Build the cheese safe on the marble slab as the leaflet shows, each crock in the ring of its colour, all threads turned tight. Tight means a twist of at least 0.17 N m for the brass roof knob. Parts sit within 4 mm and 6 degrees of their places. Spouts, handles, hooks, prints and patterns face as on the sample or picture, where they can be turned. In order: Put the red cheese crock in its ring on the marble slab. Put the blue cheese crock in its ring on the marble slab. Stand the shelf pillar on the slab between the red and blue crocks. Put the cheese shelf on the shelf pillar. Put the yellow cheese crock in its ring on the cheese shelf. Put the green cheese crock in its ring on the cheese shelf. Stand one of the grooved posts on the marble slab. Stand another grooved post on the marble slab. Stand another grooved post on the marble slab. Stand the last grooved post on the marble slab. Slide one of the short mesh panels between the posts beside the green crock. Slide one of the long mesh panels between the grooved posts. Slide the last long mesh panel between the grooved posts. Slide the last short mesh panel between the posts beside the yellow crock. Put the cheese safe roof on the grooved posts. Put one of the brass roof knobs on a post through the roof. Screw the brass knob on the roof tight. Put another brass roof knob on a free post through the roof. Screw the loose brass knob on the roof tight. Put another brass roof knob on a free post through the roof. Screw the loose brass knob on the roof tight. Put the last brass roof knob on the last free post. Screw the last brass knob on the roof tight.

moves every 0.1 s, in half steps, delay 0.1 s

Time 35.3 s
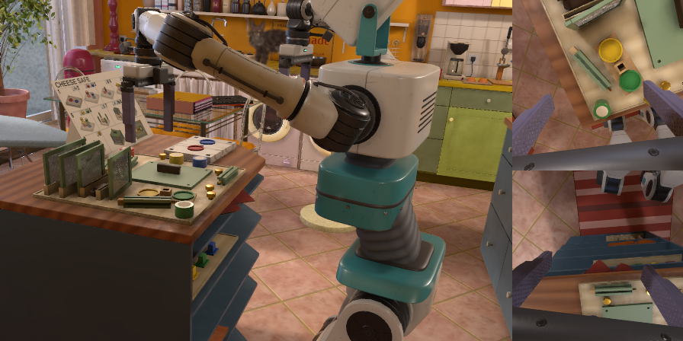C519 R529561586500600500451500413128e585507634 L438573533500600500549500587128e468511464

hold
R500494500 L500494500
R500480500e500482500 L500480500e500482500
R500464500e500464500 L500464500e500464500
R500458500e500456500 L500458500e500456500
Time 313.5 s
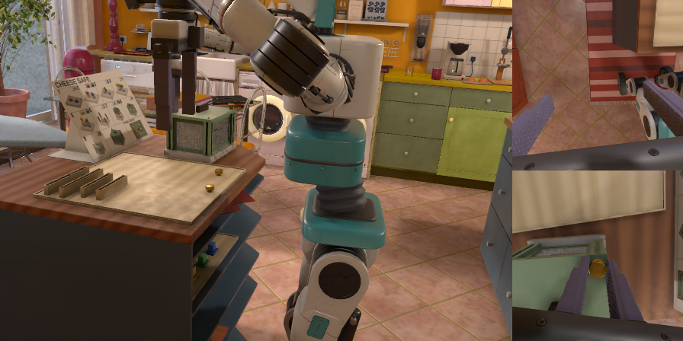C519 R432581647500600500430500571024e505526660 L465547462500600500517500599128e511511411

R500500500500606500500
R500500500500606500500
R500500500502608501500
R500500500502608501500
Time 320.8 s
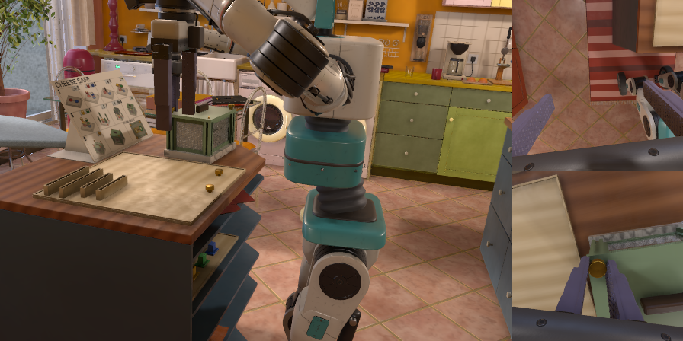C519 R432581647500600500576500565024e505527660 L465547462500600500517500599128e511511411

R502498501500606500500
R500498500500608500500e500494500
R500498500500608500500
R500498500500606500500
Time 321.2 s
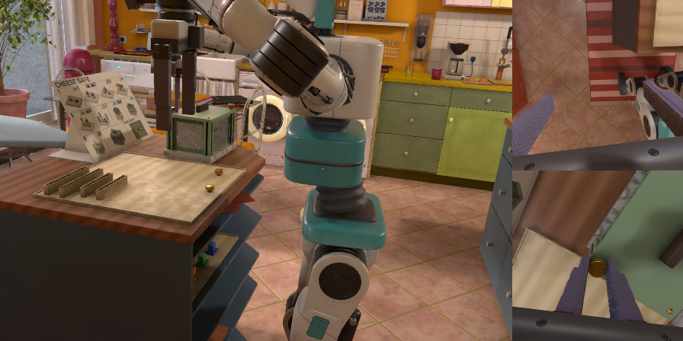C519 R432581647500600500599500488024e505527660 L465546462500600500517500599128e511511411

R500498500500606500500
R500498500500602500510
R500498500500576500507
R500498500500544500500
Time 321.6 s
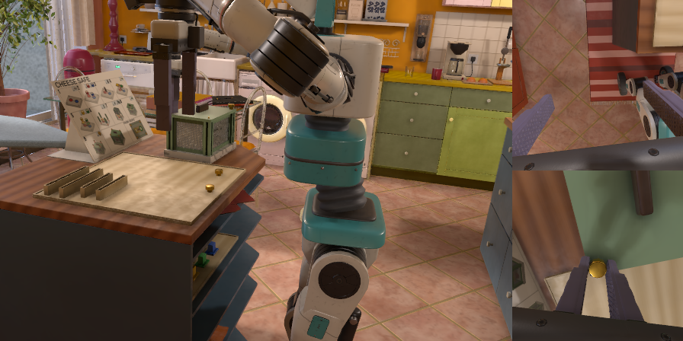C519 R432582647500600500563500422024e505527660 L465547462500600500517500599128e511511411

R500498500500520500500
hold
hold
hold
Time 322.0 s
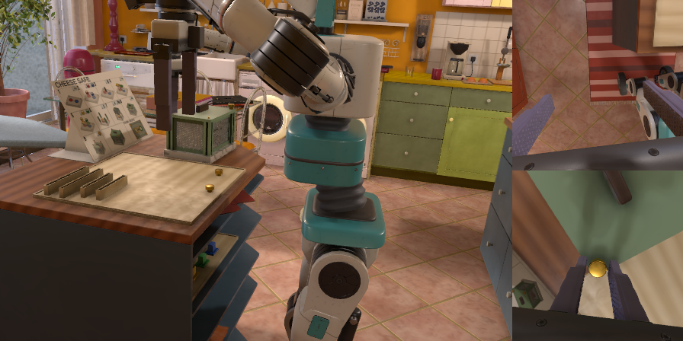C519 R432581648500600500552500414031e505527660 L465547462500600500517500599128e511511411

hold
R500502500500486500500
R500502500500468500500
R500500500500436500500
R500500500500408500500
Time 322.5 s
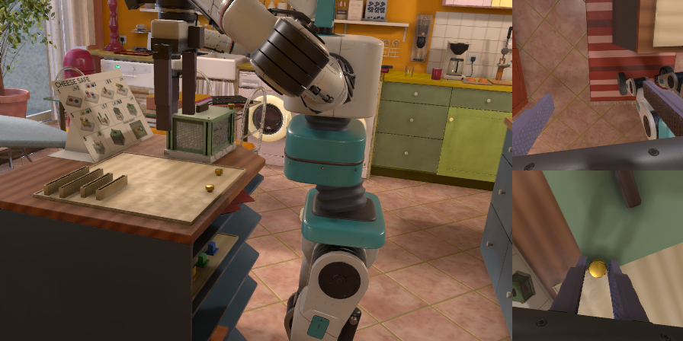C519 R432581647500600500573500432031e505527660 L465547462500600500517500599128e511511411

R500500500500398500500
R500500500500394500500
R500500500500394500500
R500500500500394500500
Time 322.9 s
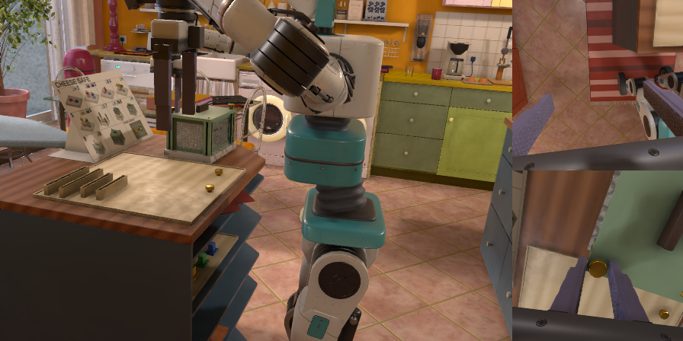C519 R432581647500600500600500505031e505527660 L465547462500600500517500599128e511511411

R500500500500394500500
R500500500500394500500
R500500500500394500500
R500500500500394500500
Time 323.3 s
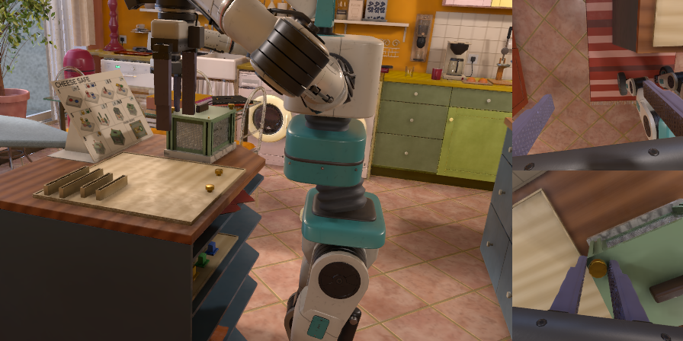C519 R432582647500600500565500576031e505527660 L465547462500600500517500599128e511511411

R500500500500394500500
R500500500500394500500
R500500500499394502500
R500500500499394502500e505490504
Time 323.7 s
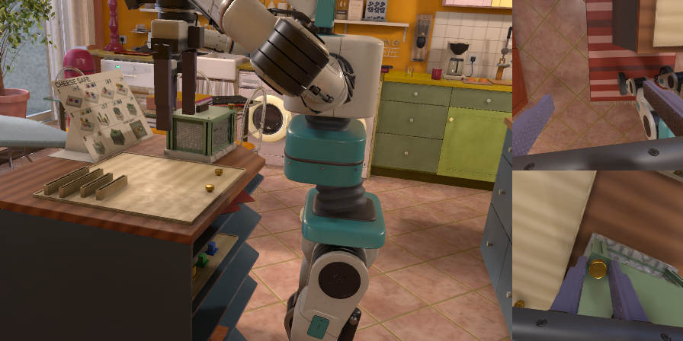C519 R432581647500600500489500599031e505527660 L465547462500600500517500599128e511511411

R500500500500394500500
R500500500500394500500
R500500500500394500500
R500500500500394500500
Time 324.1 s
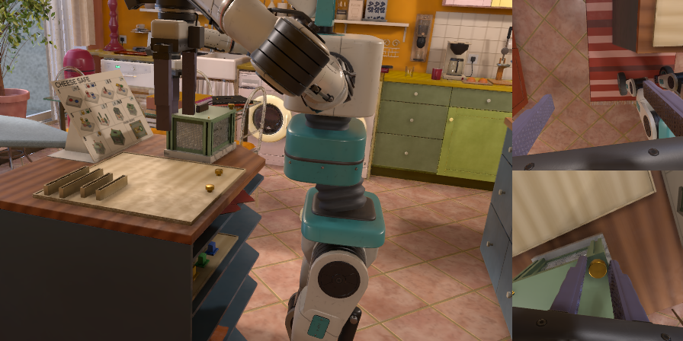C519 R432582647500600500420500560031e505526660 L465547462500600500517500599128e511511411

R500500500500394500500
R500500500500394500500
R500500500500394500500
R500500500500394500500
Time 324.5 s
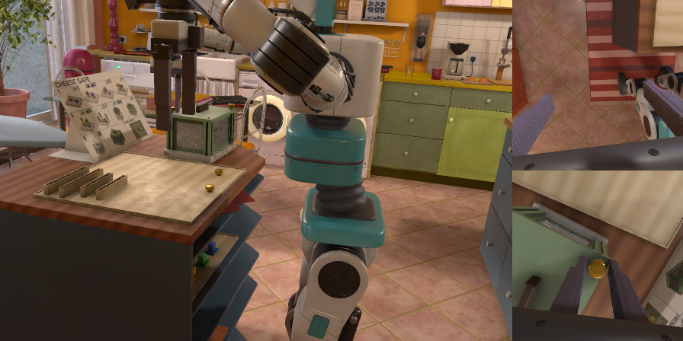C519 R432581647500600500401500483031e505526660 L465547462500600500517500599128e511511411

R500500500500394500500
R500500500500394500500
R500500500500394500500
R500500500500396500500
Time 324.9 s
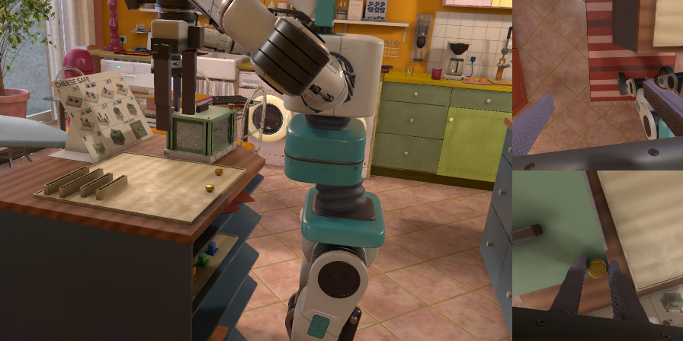C519 R432581647500600500445500417031e505526660 L465547462500600500517500599128e511511411

R500500500500412500500
R500500500500436500496
R500500500500484500500
R500500500500534500500
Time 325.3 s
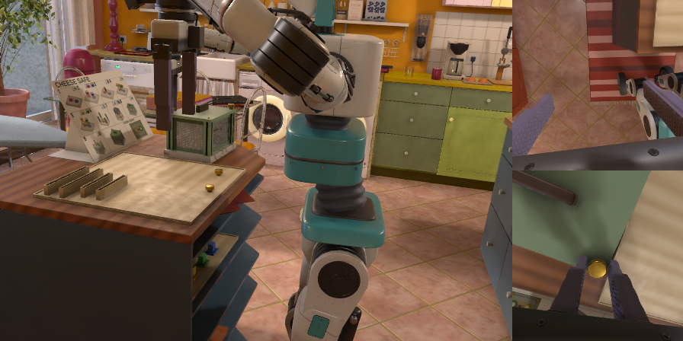C519 R432581647500600499485499401031e505526660 L465547462500600500517500599128e511511411

R500500500500572500500
R500500500500596500496
R500500500500606500500
R500500500500606500496
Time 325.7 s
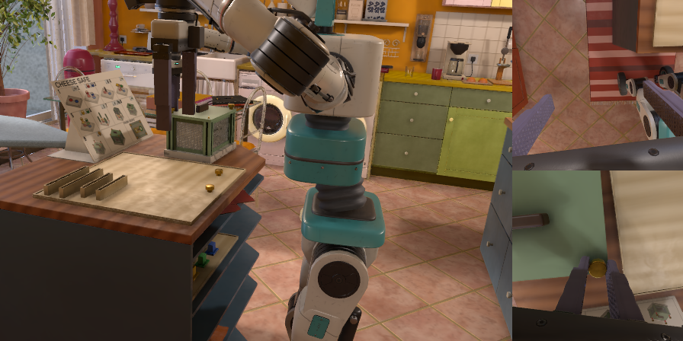C519 R432581647500600500427500431025e505526660 L465547462500600500517500599128e511511411

R500500500500606500500
R500500500500608500496
R500500500500608500500e500494500
R500500500500606500500
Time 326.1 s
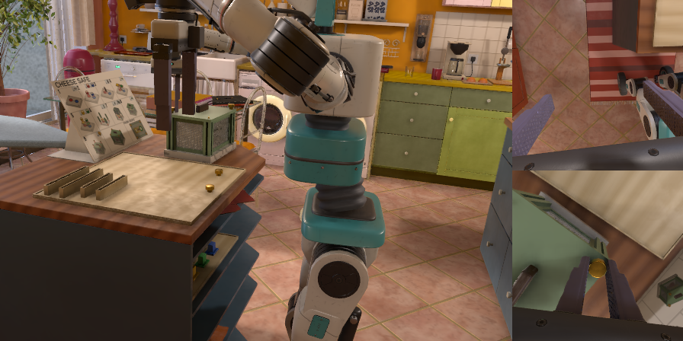C519 R432581647500600500400500507024e505526660 L465547462500600500517500599128e511511411

R500500500500606500500
R500500500500608500500
R500500500500608500500
R500500500500606500500
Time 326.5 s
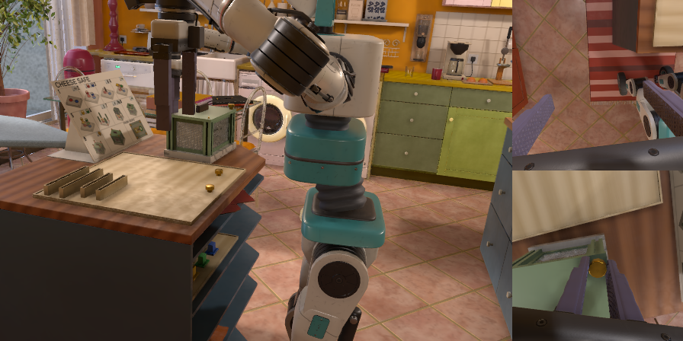C519 R432581647500600500437500578024e505526660 L465547462500600500517500599128e511511411

R500500500500606500500
R500500500500608500500
R500500500500608500500
R500500500500606500500
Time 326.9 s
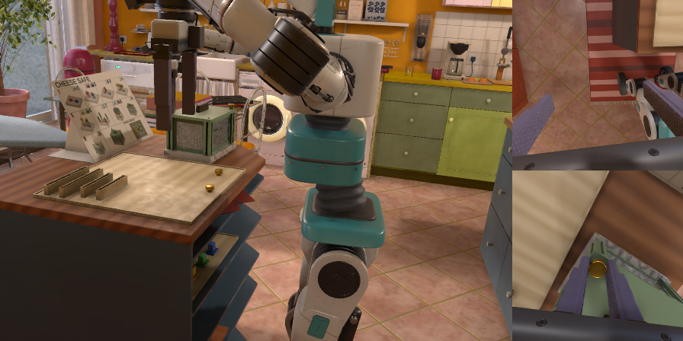C519 R432581647500600500514500599024e505527660 L465547462500600500517500599128e511511411

R500500500500606500500
R500500500500606500500e500496500
R500500500500608500500
R500500500500608500500
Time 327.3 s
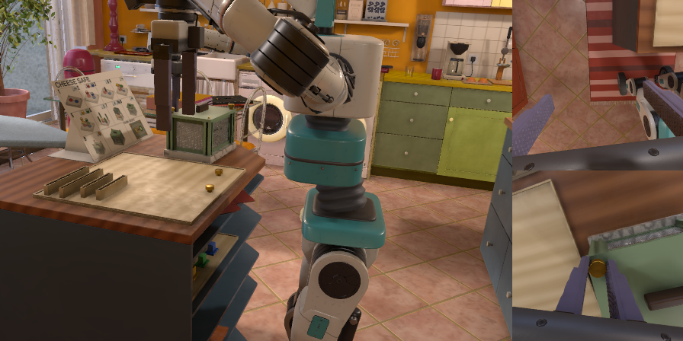C519 R432582647500600500575500566024e505527660 L465547462500600500517500599128e511511411

R500500500500606500500
R500500500500606500500
R500500500500608500500
R500498500500608500500
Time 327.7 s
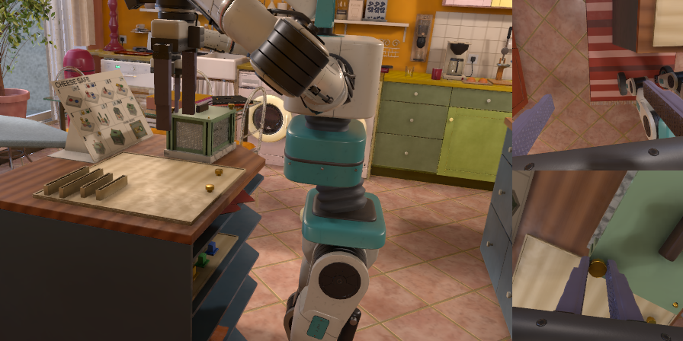C519 R432582647500600500598500479024e505527660 L465547462500600500517500599128e511511411

R500498500500606500500
R500498500500602500510
R500498500500576500507
R500498500500544500500
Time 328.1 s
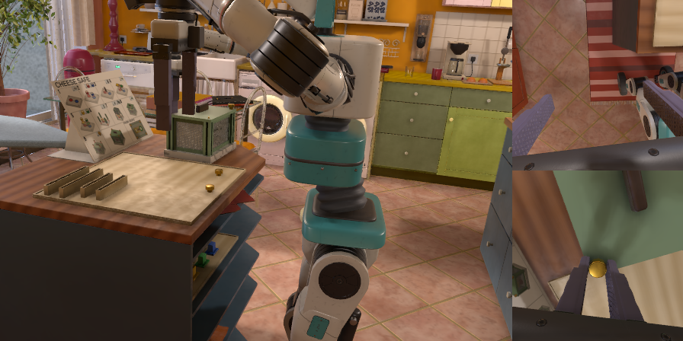C519 R432582647500600500560500420024e505528660 L465547462500600500517500599128e511511411

R500498500500520500500
R500500500
hold
hold
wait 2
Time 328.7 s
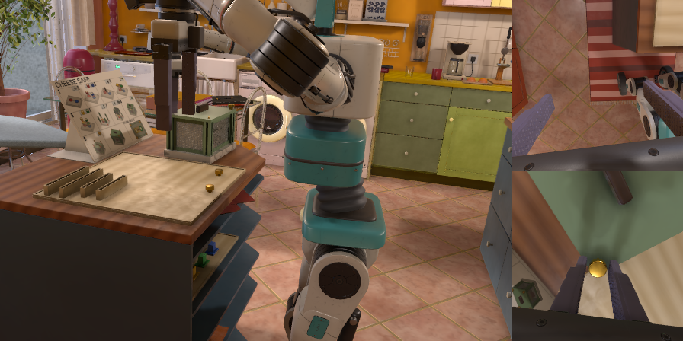C519 R432581647500600500552500415031e505528660 L465547462500600500517500599128e511511411

R500500500500486500500
R500500500500468500500
R500500500500436500500
R500500500500408500500
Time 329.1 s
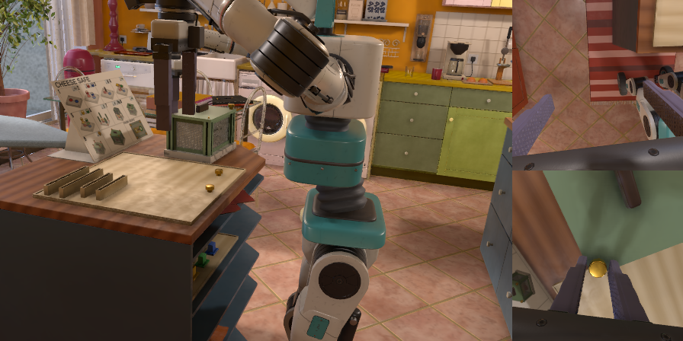C519 R432581647500600500573500432031e505528660 L465547462500600500517500599128e511511411

R500500500500398500500e500490500
R500500500502394501500
R500500500502394501500
R500502500501394498500
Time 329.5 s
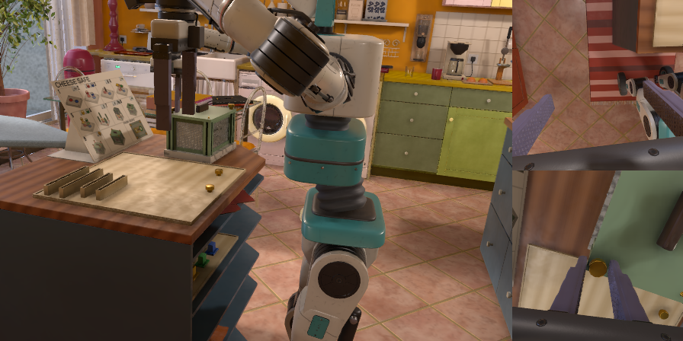C519 R432581647500600500600500505031e505526660 L465547462500600500517500599128e511511411

R499500502500394500500
R500500500500394500500
R500500500500394500500
R500500500500394500500
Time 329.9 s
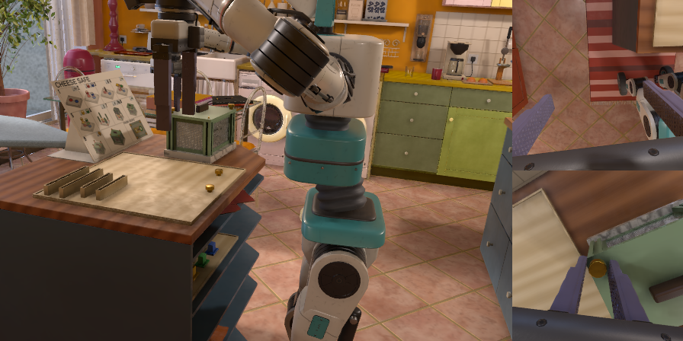C519 R432581647500600500565500576031e505526660 L465547462500600500517500599128e511511411

R500500500500394500500
R500500500500394500500
R500500500500394500500
R500500500500394500500
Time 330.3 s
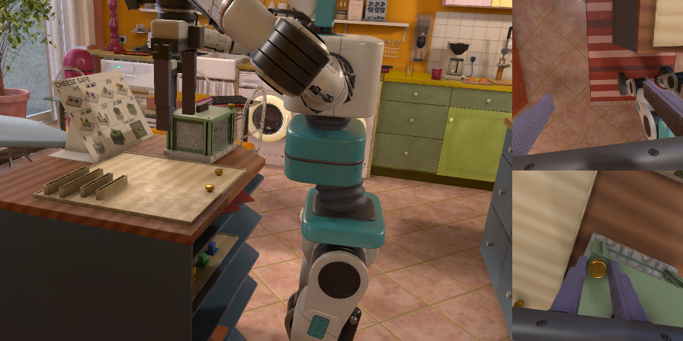C519 R432581647500600500499500600031e505526660 L465547462500600500517500599128e511511411

R500500500500394500500
R500500500500394500500
R500500500500394500500
R500500500500394500500
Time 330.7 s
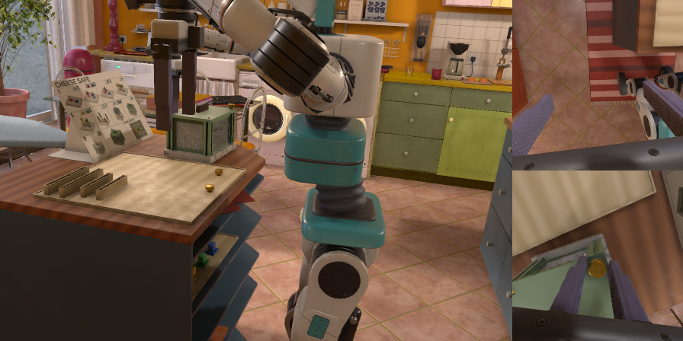C519 R432581647500600500420500560031e505526660 L465547462500600500517500599128e511511411

R500500500500394500500
R500500500500394500500
R500500500500394500500
R500500500500394500500
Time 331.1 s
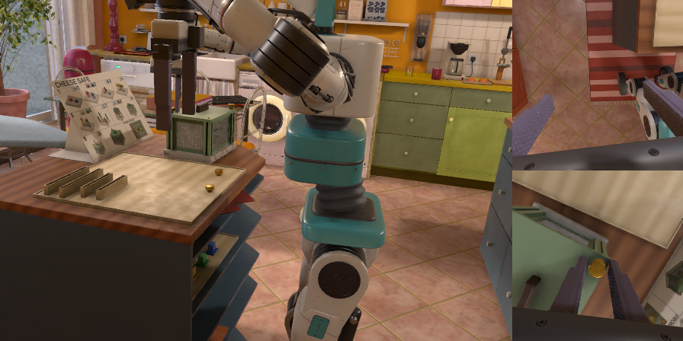C519 R432581647500600500402500483031e505527660 L465547462500600500517500599128e511511411

R500500500500394500500
R500500500500394500500
R500500500500394500500
R500500500501398498500
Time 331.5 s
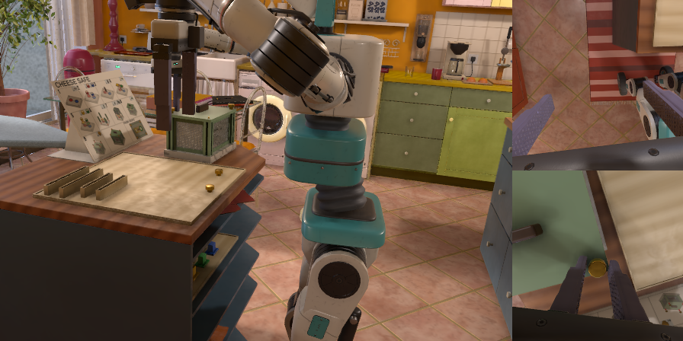C519 R432581647500600500445499416031e505527660 L465547462500600500517500599128e511511411

R500500500501412498500
R500500500500436500496
R500500500500484500500
R500500500500534500500
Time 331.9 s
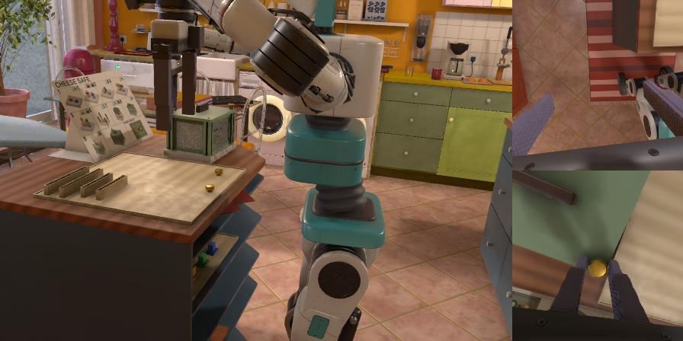C519 R432581647500600500486500401031e505526660 L465547462500600500517500599128e511511411

R500500500500572500500e500494500
R500500500500596500500
R500500500500606500496
R500500500500606500500
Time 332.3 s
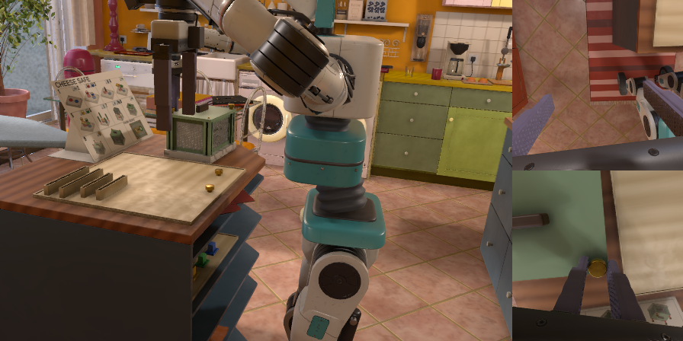C519 R432581647500600500427500431025e505526660 L465547462500600500517500599128e511511411

R500500500500606500496
R500500500500606500500
R500500500500608500496
R500500500500608500500
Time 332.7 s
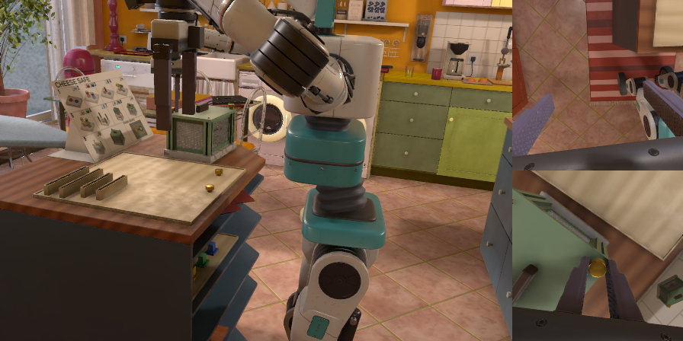C519 R432581647500600500400500506024e505526660 L465547462500600500517500599128e511511411

R500500500500606500500
R500500500500606500500
R500500500500608500500
R500500500502608501500
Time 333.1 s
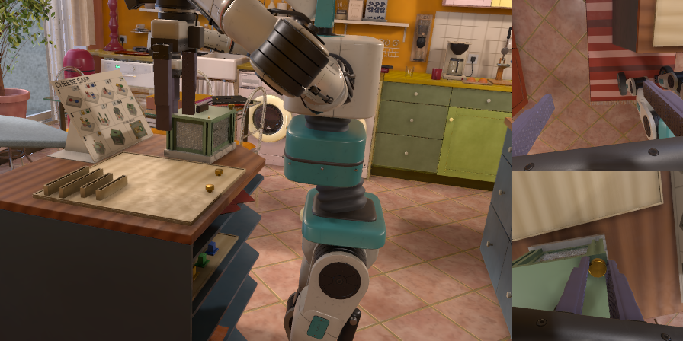C519 R432581647500600500437501577024e505527660 L465547462500600500517500599128e511511411

R500500500502606501500e503494503
R499500502500606500500
R499500502500608500500
R500500500502608501500
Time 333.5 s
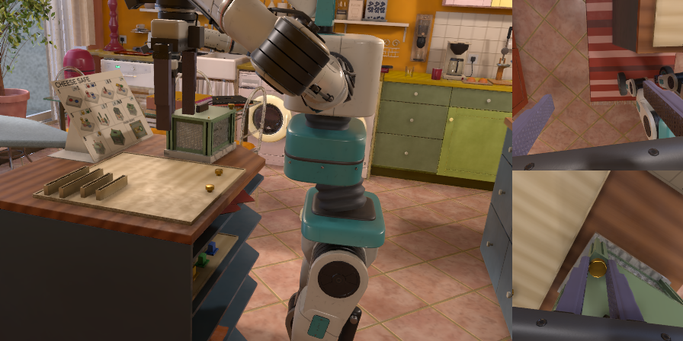C519 R432581647500600499503501600024e505526660 L465547462500600500517500599128e511511411

R500500500502606501500
R502500501500606500500
R502500501500608500500
R500500500500608500500
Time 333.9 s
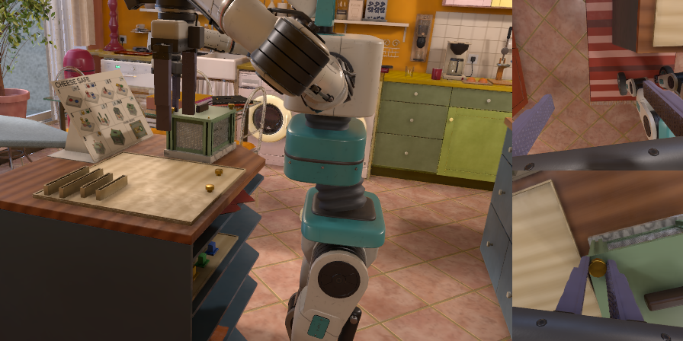C519 R432582647500600500575500566024e505527660 L465547462500600500517500599128e511511411

R500500500500606500500
R500500500500606500500
R500500500500608500500
R500500500498608499500e497496497
